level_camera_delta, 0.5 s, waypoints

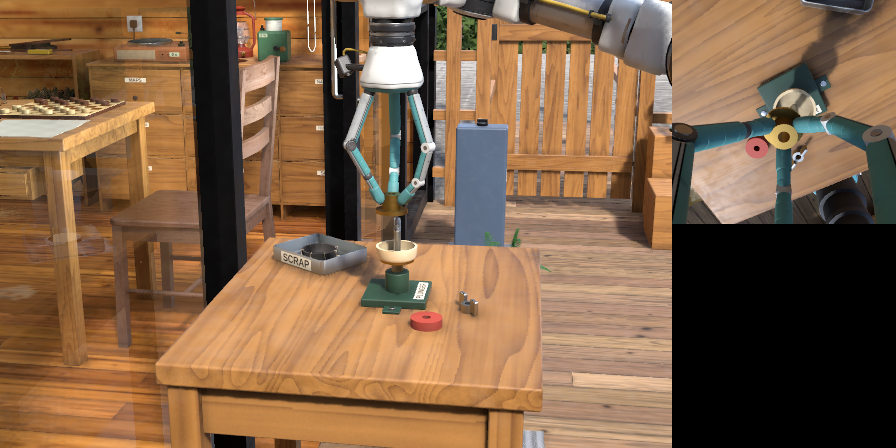R 70 323 1286, 0 100 -1, 93 1 37, 20, tips 0 -16 199, 14 8 199, -15 8 199. Camera 1296, 0 27 96, 100 2 0

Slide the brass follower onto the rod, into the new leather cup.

R508506511500500499485t500510497i486493495m514492494
